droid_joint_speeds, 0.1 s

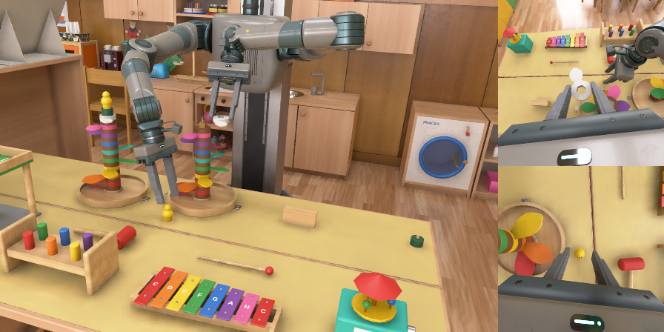R joints 86 0 -112 46 -66 60 -44, 756 65 83, 3 25 -97, 100 -10 0, 54. L joints 104 36 -100 128 61 -91 -74, 617 168 310, 60 14 -79, 23 -97 0, 49. Torso joints 523. Base. Camera 1710 724 639, -86 -36 -37, -40 91 4

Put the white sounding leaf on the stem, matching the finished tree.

[0.01, 0.00, 0.00, 0.01, 0.00, 0.01, 0.01, 0.57, 0.07, -0.53, 0.04, -0.20, 0.30, -0.31, 0.61, 0.70, -0.008, 0.000, 0.000, 0.00]
